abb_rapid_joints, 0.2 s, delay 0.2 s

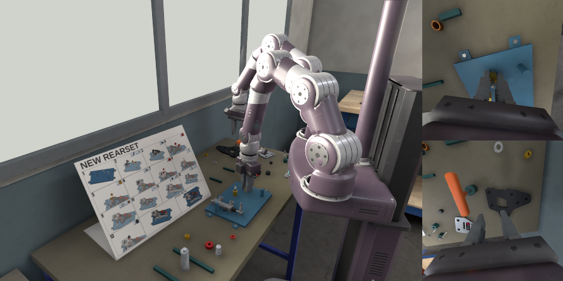R joints 33 27 22 96 0 34 76, 393 -408 118, 0 0 -100, 94 -34 0, 36. L joints -46 32 29 106 0 14 91, 295 -54 31, 0 0 -100, -70 71 0, 17. Torso joints 726. Base. Camera 204 871 623, 23 -89 -39, -97 -25 0
T_ROB_R: MoveAbsJ [33.4,27.3,22.1,96.4,0.3,34.1,76.2], vmax, fine, tool0;
T_ROB_R: g_MoveTo 35.6;
T_ROB_L: MoveAbsJ [-45.9,32.4,28.6,105.6,0.0,13.6,90.7], vmax, fine, tool0;
T_ROB_L: g_MoveTo 16.8;
Set_torso [726.0];
Set_base [0.0,0.0,0.0];

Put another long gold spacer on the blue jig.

T_ROB_L: MoveAbsJ [-45.9,32.4,28.5,105.6,0.0,13.7,90.7], vmax, fine, tool0;
T_ROB_L: g_MoveTo 26.8;
Set_base [0.2,0.1,0.0];
